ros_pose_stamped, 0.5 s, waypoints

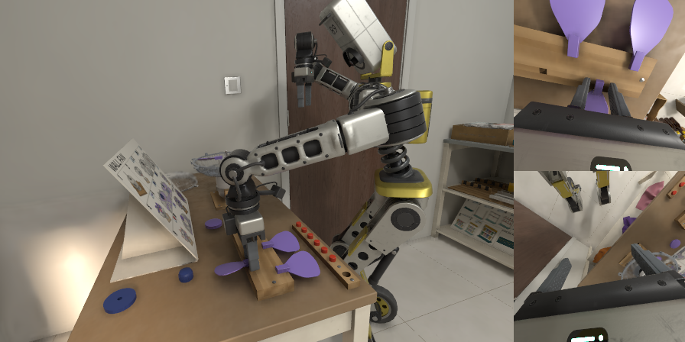R 275 48 343, 0 0 -100, 0 100 0, 110. L 270 595 38, -4 -4 -100, -63 77 0, 34. Base. Camera 54 1016 371, 39 -88 -28, -92 -39 -6
right_pose: {position: {x: 0.2752, y: 0.0483, z: 0.3428}, orientation: {x: 0.000, y: 1.000, z: 0.000, w: 0.000}}
right_gripper: {position: 0.1100}
left_pose: {position: {x: 0.2702, y: 0.5948, z: 0.0378}, orientation: {x: 0.337, y: -0.941, z: 0.011, w: 0.025}}
left_gripper: {position: 0.0340}
base: {forward: 0.0000, left: 0.0000, turn_left: 0.000}

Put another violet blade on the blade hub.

left_pose: {position: {x: 0.2711, y: 0.5944, z: 0.0378}, orientation: {x: 0.337, y: -0.941, z: 0.009, w: 0.023}}
left_gripper: {position: 0.0000}
